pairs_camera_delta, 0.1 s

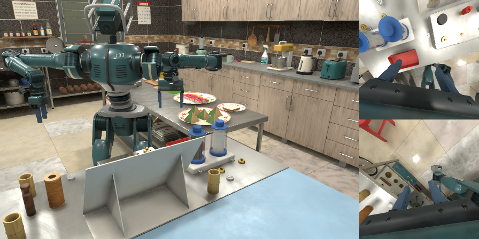R -682 -6 1312, -1 94 34, -6 -34 94, 47. L -41 -67 1223, -1 94 34, -100 1 -6, 86. Base. Camera 648, 0 -94 -34

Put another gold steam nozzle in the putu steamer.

R: position x=+0 y=+0 z=+0 | L: position x=+29 y=+4 z=-11 rotation rx=+0.1 ry=-22.6 rz=-8.3 grip=-27 | base forward=+0 left=+0 turn_left=+0.0
